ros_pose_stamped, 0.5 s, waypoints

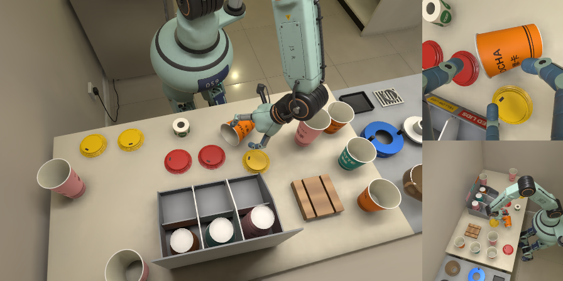R 350 -80 111, -43 -22 -88, 59 67 -46, 81, tips 0 -49 147, 42 24 147, -42 24 147. Base. Camera 637 -426 823, -39 28 -88, 58 82 0
pose: {position: {x: 0.3502, y: -0.0795, z: 0.1106}, orientation: {x: -0.361, y: -0.898, z: 0.188, w: 0.164}}
gripper: {position: 0.0814}
thumb: {thumb_x: 0.0000, thumb_y: -0.0489, thumb_z: 0.1468}
index: {index_x: 0.0420, index_y: 0.0243, index_z: 0.1468}
middle: {middle_x: -0.0422, middle_y: 0.0243, middle_z: 0.1466}
base: {forward: 0.0000, left: 0.0000, turn_left: 0.000}

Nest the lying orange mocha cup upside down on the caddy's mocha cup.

pose: {position: {x: 0.3218, y: -0.0218, z: 0.1062}, orientation: {x: -0.179, y: -0.894, z: 0.402, w: 0.085}}
gripper: {position: 0.0816}
thumb: {thumb_x: 0.0000, thumb_y: -0.0491, thumb_z: 0.1468}
index: {index_x: 0.0425, index_y: 0.0243, index_z: 0.1467}
middle: {middle_x: -0.0421, middle_y: 0.0243, middle_z: 0.1463}
base: {forward: -0.0001, left: 0.0000, turn_left: 0.000}
